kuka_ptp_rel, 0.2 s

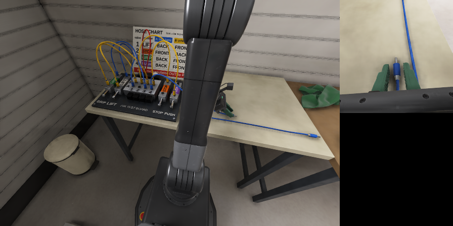R joints -3 24 121 -62 60 -42, 401 -186 26, -2 -77 -64, -100 2 0, 26. Torso joints 287. Base. Head 13 48. Camera -92 17 506, 65 15 -74, 23 -97 0

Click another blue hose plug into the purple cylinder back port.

PTP_REL {A1 0.64, A2 0.88, A3 0.39, A4 -1.09, A5 -0.91, A6 1.11}
